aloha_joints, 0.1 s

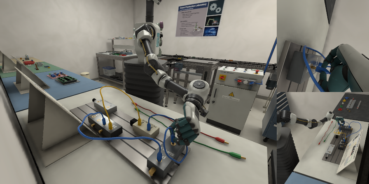R joints 30 41 40 -30 -69 25, 331 -769 73, -68 -46 -57, 56 -83 0, 1, tips 15 36 107, 18 58 110, 6 45 63, -10 43 56, -22 42 51. Torso joints 435. Base. Camera 355 -1129 385, -35 86 -38, 92 38 0
[0.518, 0.718, 0.695, -0.515, -1.211, 0.430, 0.01, 0.015, 0.036, 0.107, 0.018, 0.058, 0.110, 0.006, 0.045, 0.063, -0.010, 0.043, 0.056, -0.022, 0.042, 0.051, 0.435, 0.000, 0.000, 0.000]

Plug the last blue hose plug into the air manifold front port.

[0.521, 0.711, 0.694, -0.515, -1.210, 0.432, 0.00, 0.019, 0.054, 0.096, 0.023, 0.038, 0.096, 0.006, 0.045, 0.062, -0.010, 0.043, 0.056, -0.021, 0.042, 0.051, 0.435, 0.000, 0.000, 0.000]
